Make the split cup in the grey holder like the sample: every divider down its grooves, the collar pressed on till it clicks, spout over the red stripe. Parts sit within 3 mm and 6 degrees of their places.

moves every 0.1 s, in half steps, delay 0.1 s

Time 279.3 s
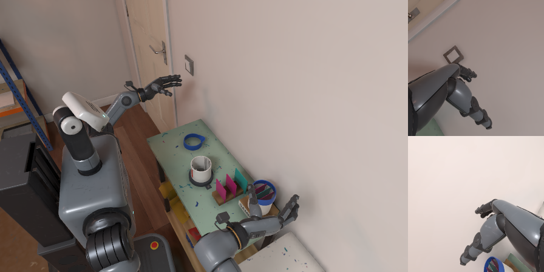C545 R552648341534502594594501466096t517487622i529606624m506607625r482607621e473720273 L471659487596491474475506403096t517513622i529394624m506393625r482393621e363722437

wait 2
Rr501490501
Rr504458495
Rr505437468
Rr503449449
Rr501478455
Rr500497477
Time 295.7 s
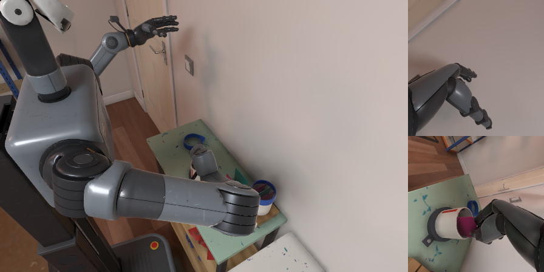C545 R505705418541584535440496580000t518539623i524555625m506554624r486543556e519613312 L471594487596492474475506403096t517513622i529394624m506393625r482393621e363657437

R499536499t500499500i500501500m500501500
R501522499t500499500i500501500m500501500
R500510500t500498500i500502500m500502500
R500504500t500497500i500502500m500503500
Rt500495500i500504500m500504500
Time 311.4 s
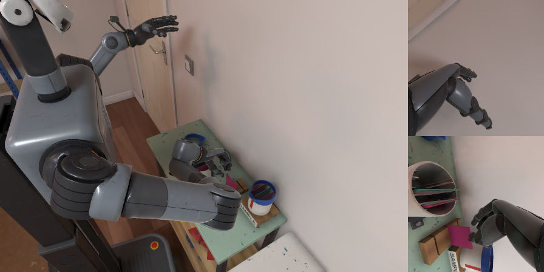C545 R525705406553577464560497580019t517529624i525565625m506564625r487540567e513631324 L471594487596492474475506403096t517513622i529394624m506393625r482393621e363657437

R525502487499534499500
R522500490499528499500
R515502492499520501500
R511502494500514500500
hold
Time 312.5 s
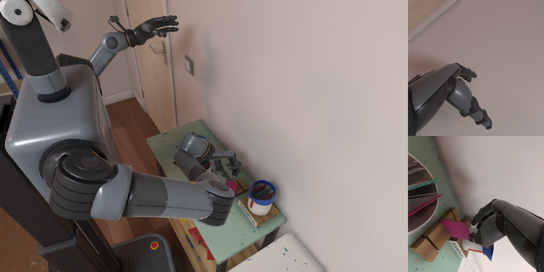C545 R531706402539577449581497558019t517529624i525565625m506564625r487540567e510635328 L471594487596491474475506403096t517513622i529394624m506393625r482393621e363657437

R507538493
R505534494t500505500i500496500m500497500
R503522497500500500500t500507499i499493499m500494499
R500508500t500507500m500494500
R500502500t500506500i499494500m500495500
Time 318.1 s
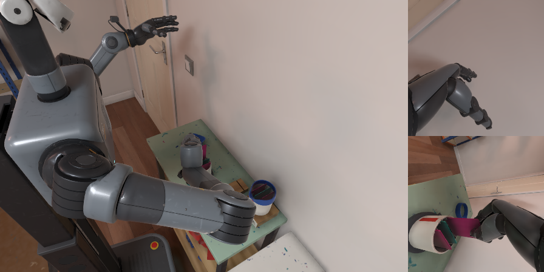C545 R499695425549576543439495579000t517540624i524555625m506555625r486543556e518619311 L471594487596492474475506403096t517513622i529394624m506393625r482393621e363657437

R499534499
R499544499
R500548500t501508497i500496498m500496498e488536505
R501546499499500499500t500503499i500498499m500499499e488532505
R501540499t500499500i500501500m500501500
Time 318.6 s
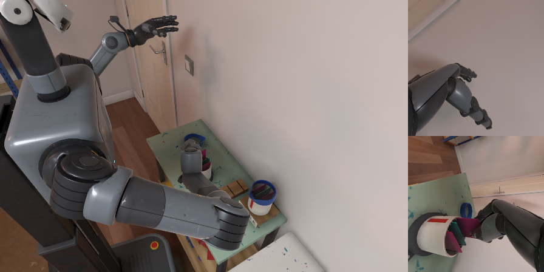C545 R498704425549576543440495579000t517540624i524556624m506555625r486543556e515626311 L471594487596492474475506403096t517513622i529394624m506393625r482393621e363657437

R500524500t500498500i500501500m500501500
R501510499t500498500i500502500m500502500
R501504499t500497500i500502500m500502500
Rt500492500i500505500m500505500r500499502
Rt501491501r500499505
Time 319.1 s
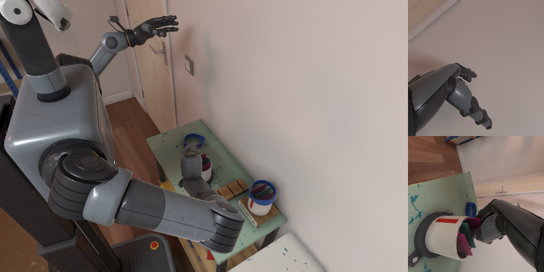C545 R499709425550576542439496579002t517540623i525558625m506557625r486543556e513631311 L471594487596491474475506403096t517513622i529394624m506393625r482393621e363657437

Rt501490501i500502500r500499505
Rt501490501r500499505
Rt501490501r500499505
Rt501490502r500499504
R503502497t501490502i500503501m500499500r500499503
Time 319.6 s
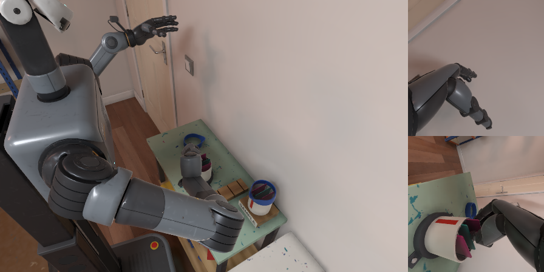C545 R498709426550576542439496579008t516536622i525559624m506562625r487541563e513631311 L471594487596491474475506403096t517513622i529394624m506393625r482393621e363657437

R503488497t502490502i500504501
R504472496t502490502i500505502r500500501
R501462499i500506502
R500466500t500496501i500501500
R499478501t499502500i500498499
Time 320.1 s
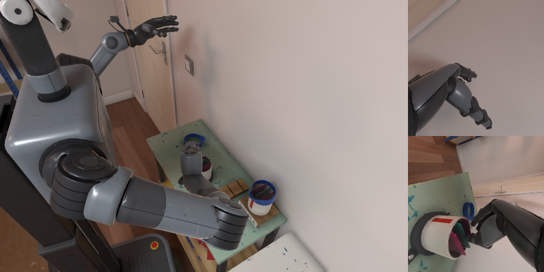C545 R499704425550576542440496580019t518526624i525563625m506561625r487540566e515626311 L471594487596492474475506403096t517513622i529394624m506393625r482393621e363657437

Rt499506499
Rt499507499
hold
hold
hold
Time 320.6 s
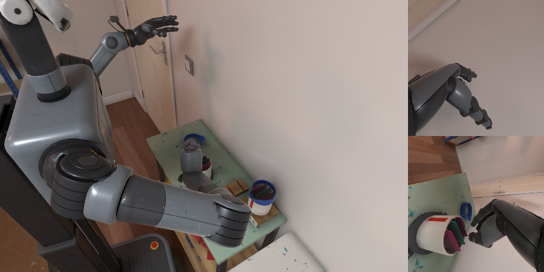C545 R499701425550576542439496579013t517532624i525561624m506561625r487540566e516624311 L471594487596491474475506403096t517513622i529394624m506393625r482393621e363657437

R509496484
R521490465
R535486440
R545482422
R554480412
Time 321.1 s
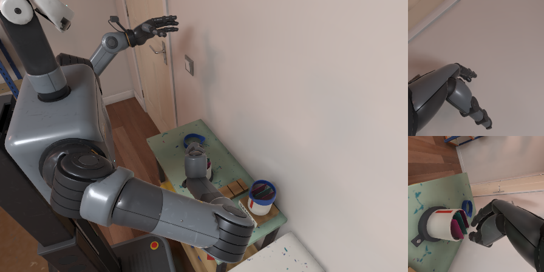C545 R504699416550576542439496579012t517532623i525561624m506561625r487540567e516622303 L471594487596491474475506403096t517513622i529394624m506393625r482393621e363657437

R554480409
R553480411
R554480412
R554480412
R554480412
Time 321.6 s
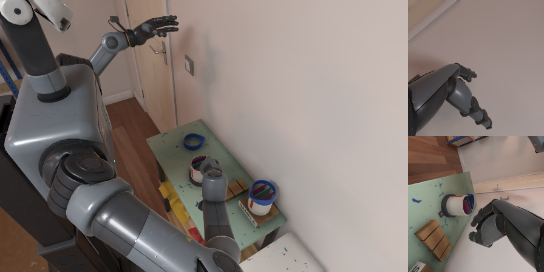C545 R519694392550576542439496579012t517532623i525561624m506561625r487540567e508615278 L471594487596491474475506403096t517513622i529394623m506393625r482393621e363657437

R552482415
R549484421
R538486440
R525490460
R513496482
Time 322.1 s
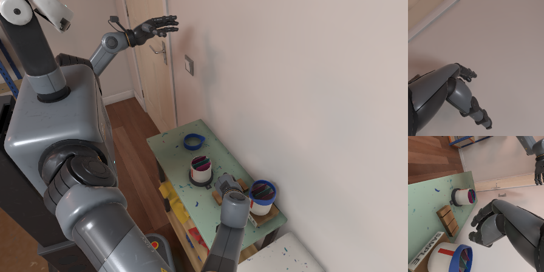C545 R531689372550576542439495579012t517532623i525561624m506561625r487540567e496610262 L471594487596491474475506403096t517513622i529394624m506393625r482393621e363657437

hold
hold
hold
R499500499
L501498499499500499500
L501498499494502495500
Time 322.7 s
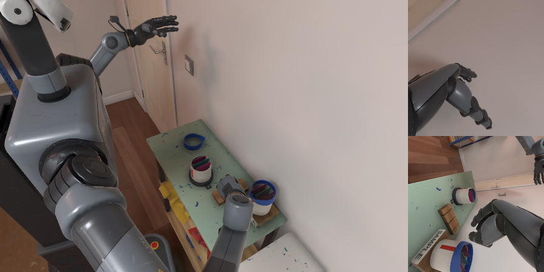C545 R533689370550576542440495580012t517532623i525561624m506561625r487540567e495610261 L471594487596492474475506403096t517513622i529394624m506393625r482393621e363657437

L504496496488504492500e499500501
L505492494481506488500e495496503
L505488491475508483500e495496503
L505488491466510478500e494496500
L507488493460512475500e494496500
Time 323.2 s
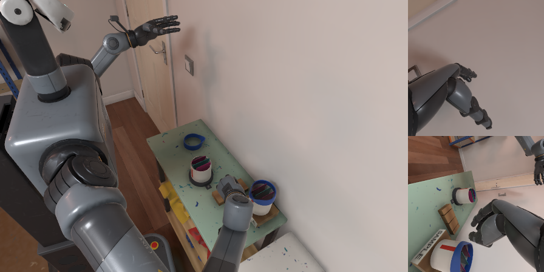C545 R533689370550576542440495580012t517532623i525561624m506561625r487540567e495610261 L472592486594479472471495405096t517513622i529394623m506393625r482393621e363657437

L508488494453514472500e494494500
L507490495446516468500e493494502
L505492497439518467500e492494500
L504496501433520464500e493494502
L503502505425520460500e492492500
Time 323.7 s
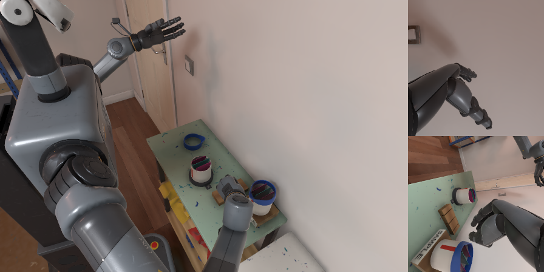C545 R533689370550576542440495580012t517532623i525561624m506561625r487540567e495610261 L473588484579443479452463420096t517513622i529394623m506393625r482393621e361656438

L503512511418522459500
L502520515413524460500
L503530521408522459500
L503544521404522457500
L503558521400520456500e486486501
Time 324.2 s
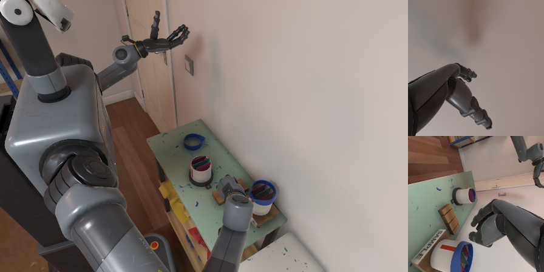C545 R533689370550576542440495580012t517532623i525561624m506561625r487540567e495610261 L473590489551417523422444472096t517513622i529394623m506393625r482393621e359654438

L503570521395518455500e483480507
L504582517393516455500e483480507
L503594511393512455500e485486502
L502606504391506457500e485484502
L498612496391500457500e485484502
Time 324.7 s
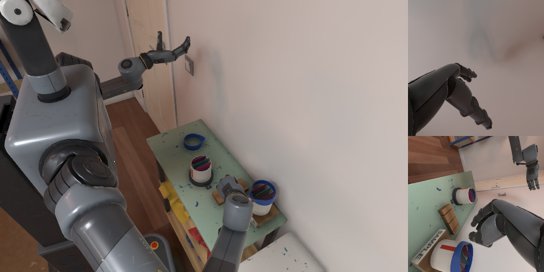C545 R533689370550576542440495580012t517532623i525561624m506561625r487540567e495610261 L473612497530456585405485526096t517513622i529394623m506393625r482393621e356651438

L496616486393494455500e486484501
L492620476396488458500e486484501
L488620468399484460500e486484501
L484616461404478463500e487486502
L479610454410470465500e489486503
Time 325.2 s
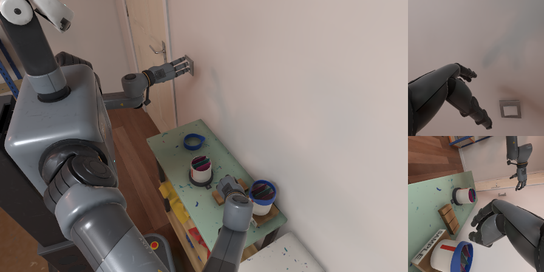C545 R533689370550576542440495580012t517532623i525561624m506561625r487540567e495610261 L472646493523539589410544504096t517513622i529394623m506393625r482393621e352647437

L473606449416466471500e489486503
L469600448421464475500e489486501
L464592447428460479500e490488499
L462582447438458482500e492488500
L462572447445458486500e493488502
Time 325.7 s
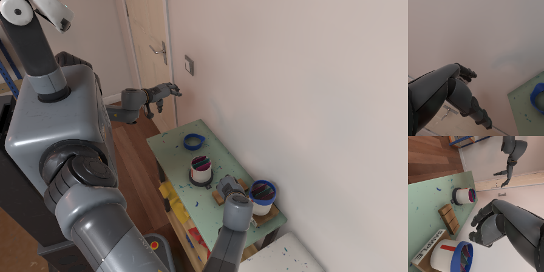C545 R533689370550576542440495580012t517532623i525561624m506561625r487540567e495610261 L464676478519587545433545441096t517513622i529394623m506393625r482393621e349643437

L460566448450460490500e493490502
L461556454458462492500e493490502
L462548458466464496500e496492502
L465540461470468497500e496492502
L470534468476472500500e496496502
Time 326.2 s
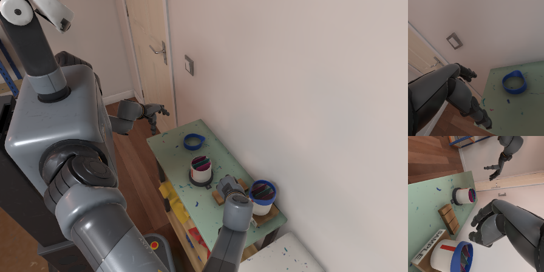C545 R533689370550576542440495580012t517532623i525561624m506561625r487540567e495609261 L453694464518598511466516407096t517513622i529394623m506393625r482393621e347640437

L473526473482476500500e497496500
L480518480487482499500e497496500
L485512484490488502500e499498501
L491506492
L497502497499498501500
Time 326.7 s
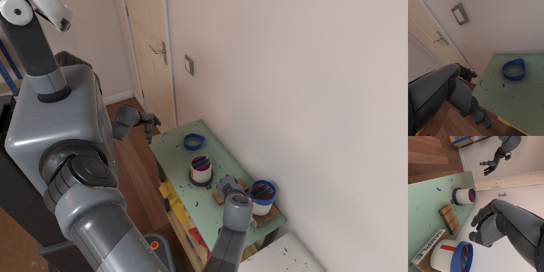C545 R533689370550576542440495580012t517532623i525561624m506561625r487540567e495610261 L447700456517598498485501401096t517513622i529394623m506393625r482393621e346639437

hold
hold
L516506509
L532516521
L553526534e547546526
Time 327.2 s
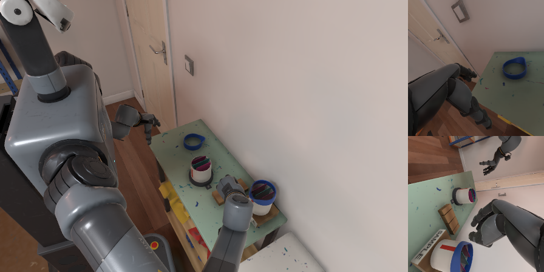C545 R532689370550576542440495580012t517532623i525561624m506561625r487540567e495610261 L448701457517599498486500401096t517513622i529394623m506393625r482393621e347641437

L569530543e563554532
L579534549e573558533
L579536549e575552530
L576534549e574544528
L571530544e568534523
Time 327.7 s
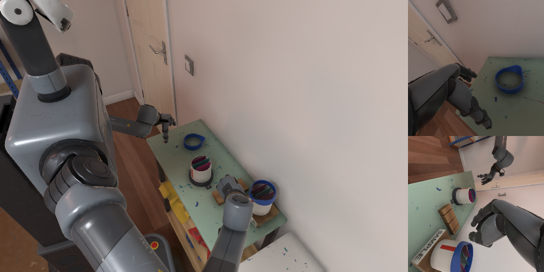C545 R533689370550576542440496580012t517532623i525561624m506561625r487540567e495610261 L466710468516599497486500401096t517513622i529394623m506393625r482393621e364655444

L556524534e553524518
L537516522
L516508512
L504500504
hold
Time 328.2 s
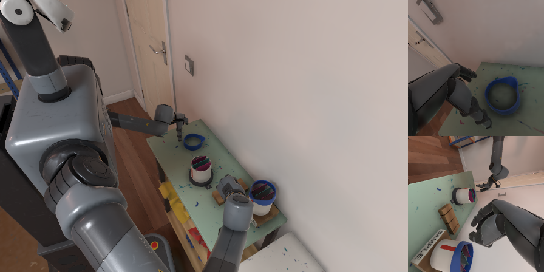C545 R533689370550576542440495580012t517532623i525561624m506561625r487540567e495610261 L478716476516599497486500401096t517513622i529394623m506393625r482393621e377661449

hold
hold
Lt500503499i500496498m500498499
Lt500511495i501486493m500492496r500495498
Lt500518490i502480487m500485491r499487492
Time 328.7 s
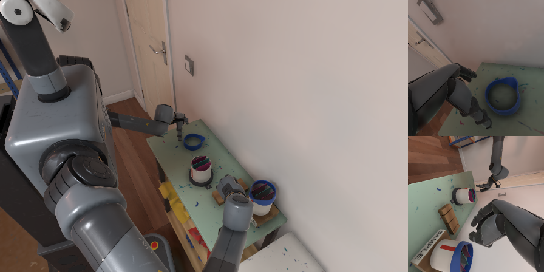C545 R533689370550576542440495580012t517532623i525561624m506561625r487540567e495610261 L479716476517599498486500401096t517513622i529394623m506393624r482393621e377661449

Lt500519487i502481487m500484489r498484489
Lt500513490i502487488m500485488r498485488
Lt500507493m500490491r499491493
Lr499492494
hold
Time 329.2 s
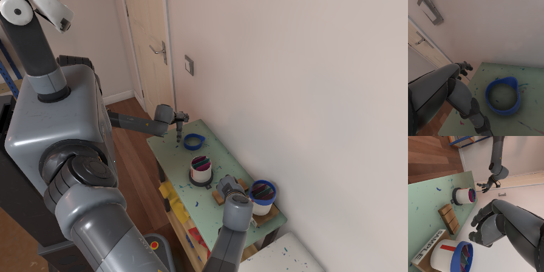C545 R533689370550576542440495580012t517532623i525561624m506561625r487540567e495610261 L478715476517599498486500401096t517535608i532371608m506371610r480374608e377661449

L503500500t500497502i499504504m500503503r500504503
L513504498500498506500t500494506i499510508m500509508r501511509
L527508494502496513500t500488509i498514510m500512509r501513510
L543514490503496521500t500488508i498514509m500512509r501512508
L556518488503494527500t500491506i500501501m500500499r500504502
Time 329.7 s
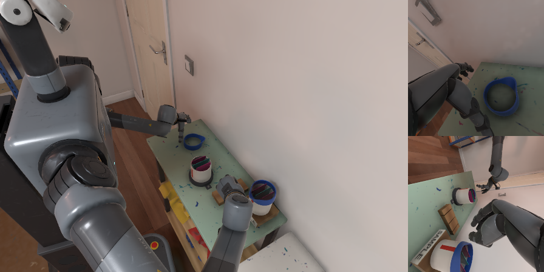C545 R532689370550576542440496580012t517532623i525561624m506561625r487540567e495610261 L481716475513599498487500401096t517530613i531379614m506377615r481380613e382663449

L553520488503494527500t500490506i500504502m500501500r500501501
L543522490503496524500t500503499i500503502m500504503r500502501
L527532494501498514500t500500499m500503503
L511540497t500500499m500504503e527502500
L503540500500500500500t500488503i501497497m500496496r500497498
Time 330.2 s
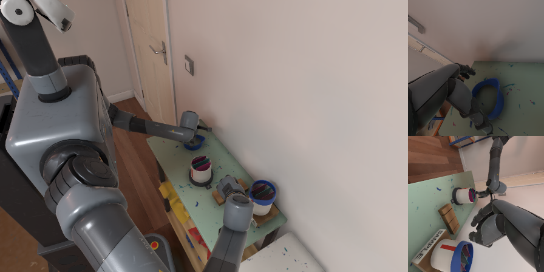C545 R533689370550576542440495580012t517532623i525561624m506561625r487540567e495609261 L492723473491600501491500400096t517521618i530387619m506384619r481386617e404668448

L500536500t500474506i500506501m500501498r500498499
L500522500t500502499i500501501m500503502r500501501
Lt500499500i500503502m500503502
Lt500489502i500508503m500506503
Lt500474504i499514504m500508502
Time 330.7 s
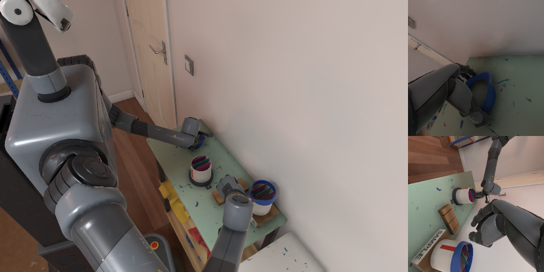C545 R533689370550576542440495580012t517532623i525561624m506561625r487540567e495610261 L493731473491600500491500400096t517511621i530389620m506386620r481386617e405668448

Lt500509498i500499501m500502503r500503502
Lt500519495i501491497m500504504r501508503
Lt501507499i501497499m500498500r500504502
Lt501480503i499511503m500505500r500503502
Lt501461503i499521505m500509500
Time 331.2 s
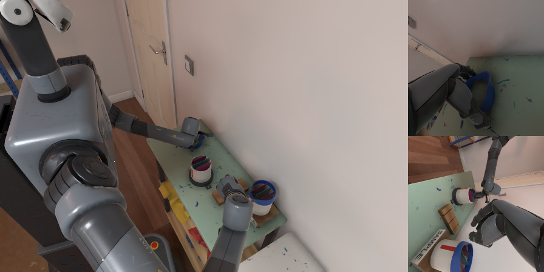C545 R533689370550576542440495580012t517532623i525561624m506561625r487540567e495610261 L493730473491600500492500400096t517513621i530389620m506391624r482393620e405668448

Lt501466501i499518504
Lt502462498i498527505m500520502r500503500
Li498528505r501508500
L500498500i498527504r501511500
L500488497500504500500t504460497i498524503m500517501
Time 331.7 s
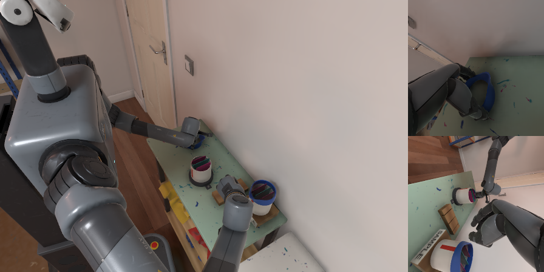C545 R533689370550576542440495580012t517532623i525561624m506561625r487540567e495610261 L493730473492600501492500400087t515500624i529398624m506395624r482397621e405668448

L500474494500512500500i498523503m500515501r500503500
L501466493500522500500t505459497r500505501
L501466490500532500500
L501468490500536500500
L501470490499538501500
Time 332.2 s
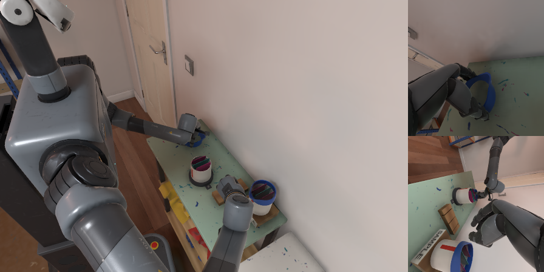C545 R533689370550576542440495580012t517532623i525561624m506561625r487540567e495610261 L493724471492600502476500403087t517500625i529399625m506396624r483403621e401667451

L502470489499538501500e472476534
L502470489500538500500
L501470490500538500500
L501468490500538500500
L501468490500538500500
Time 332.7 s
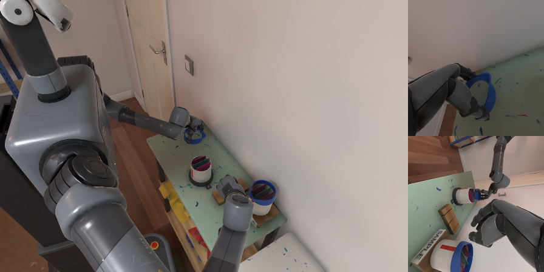C545 R533689370550576542440495580012t517532623i525561624m506561625r487540567e495610261 L493715468493600505443500418087t517500625i529399625m506396624r483403622e393661459

L501468490499536501500
L502468489497536500500
L502470489499538499500e482462535
L501472490500538500500
L502472489500538500500i499522503r500504500
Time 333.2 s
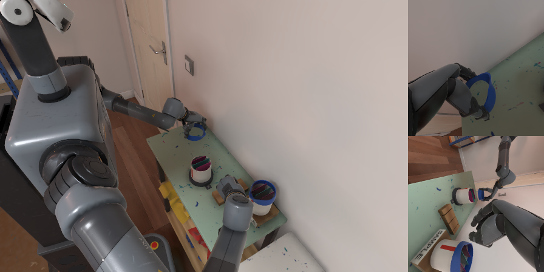C545 R533689370550576542440495580012t517532623i525561624m506561625r487540567e495610261 L494707465495600507418500443087t517500625i529399625m506396624r483403622e388652467

L502474486500538500500
L503478484499536501500
L503482481499536501500
L505484480500538500500i499522503r500505501
L503486479499538499500
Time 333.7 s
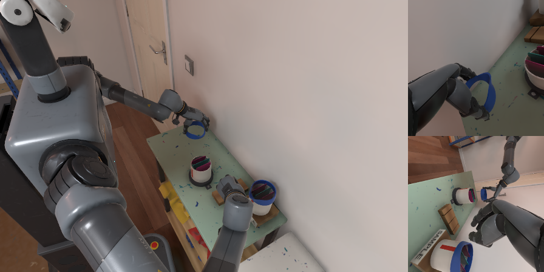C545 R533689370550576542440495580012t517532623i525561624m506561625r487540567e495610261 L494701461497600509403500475087t517500625i529399625m506396624r483403621e386642475

L503488476497538500500
L504492474499538501500
L506496473500536500500
L505498470500536500500
L505500470500538500500
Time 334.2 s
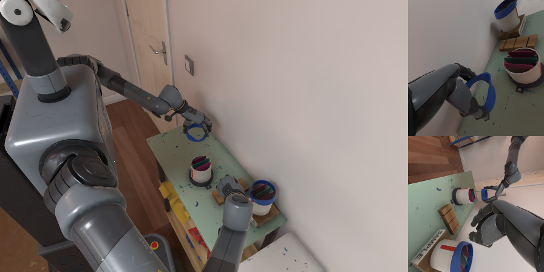C545 R532689370550576542440495580012t517532623i525561624m506561625r487540567e495610261 L496698454501600509401500510087t517500625i529399625m506396624r483403621e387633481

L507500468499538501500
L505500470499538501500
L505500470500538500500
L505500467499538499500i499521503r499504501
L505500467499538501500
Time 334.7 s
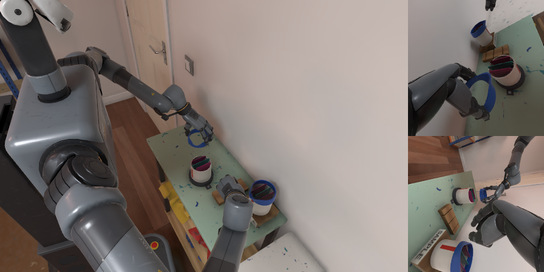C545 R533689370550576542440496580012t517532623i525561624m506561625r487540567e495610261 L497698446504600509411499545087t517500625i529399625m506396624r483403621e394627485

L507500468499536501500
L507500468499536501500
L505502467499538501500i499521503r499504500
L505500467500538500500
L505500467500538500500
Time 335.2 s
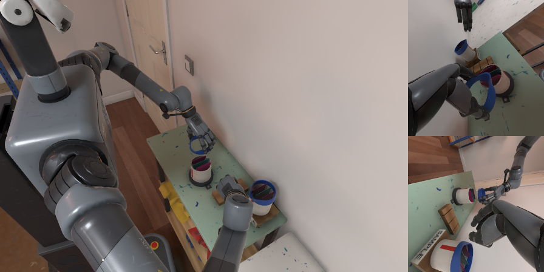C545 R533689370550576542440496580012t517532623i525561624m506561625r487540567e495610261 L499699437506600506432499573087t517500625i529399625m506396624r483403622e404624488

L505500467499538501500i499521503r499505501
L505500470499538501500i499521503r499505501
L507500468500538500500i499521503r499505501e542502498
L505502467500534500500i499521503r499504501
L508506461500522500500i499521503r499504501
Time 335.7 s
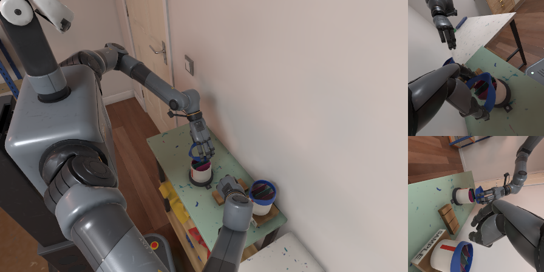C545 R533689370550576542440496580012t517532623i525561624m506561625r487540567e495610261 L500699428508600504462499592087t517500625i529399625m506396624r483403622e414624488

L506510460i499520503r499504501
L504506474i499520503r499504500
L501502490i499520503r499503500
Li499520503r499504500
Li499520503r499505501
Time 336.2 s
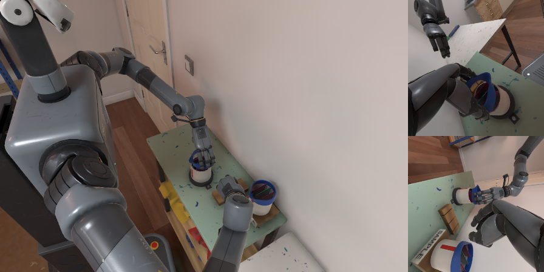C545 R533689370550576542440495580012t517532623i525561624m506561625r487540567e495610261 L502701420508600503471499596087t517500625i529399625m506396624r483403622e420628486

Li500520503r499505501
Li500520503r499505501
Li500520503r499504501
Li500520503r499504501
Li500520503r499504500
L494504495506500505500i500520503r499503500
L491510489513500509500i500520503r499504500
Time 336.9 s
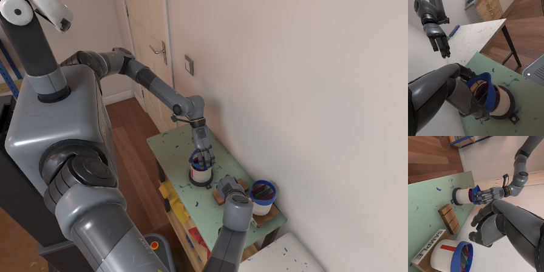C545 R533689370550576542440495580012t517532623i525561624m506561625r487540567e495610261 L502701420508600503471499596087t517500625i529399625m506396624r483403622e419628486

L494514489515500508500i500520503r499505501
L498516493512500505500i500520503r499505501
L501516496509500502500i500520503r499505501
L500514500i500520503r499504501
L499510501i500520503r499504501
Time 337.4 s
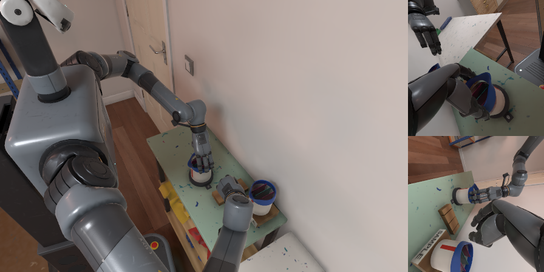C545 R533689370550576542440495580012t517532623i525561624m506561625r487540567e495610261 L500705419503599514471487595087t517500625i529399625m506396624r483403622e424631484

L497506503i500519503r499504501
L498504506499500499500i500519503r499504500
L498502509496500499500i500519503r498503500
L498504509490500499500i500519503r498504500
L498506509486500495500i500519503r499505501
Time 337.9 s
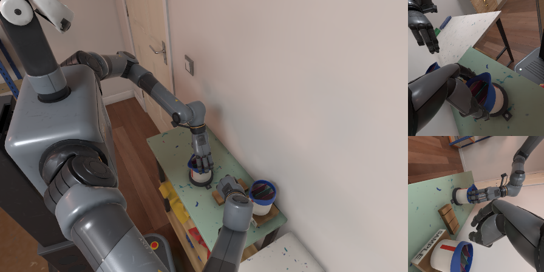C545 R533689370550576542440495580012t517532623i525561624m506561625r487540567e495610261 L500706420503599513471489595087t517500625i529399625m506396624r483403622e423631484

L498508506484500494500i500520503r499505501
L499508504486500495500i500519503r499505501
L499508501491500498500i500519503r498504501
L501508499i500519503r498504501
L500508497i500519503r498504501
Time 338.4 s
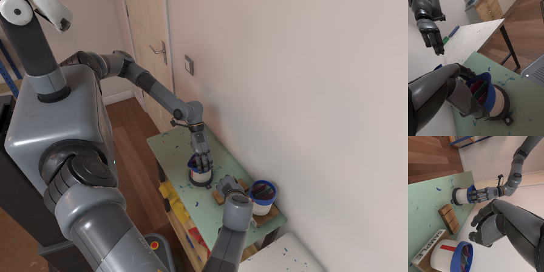C545 R532689370550576542440496580012t517532623i525561624m506561625r487540567e495610261 L500708420507600501471501596087t517500625i529399625m506396624r483403622e419631485

Li500519503r498504501
Li500519503r498504501
Li500519503r498504500
Lt503458496i500519503r498503500
L500512500i500520503r498504500
L500518500i500520503r498505501
L499522499i500520503r498505501
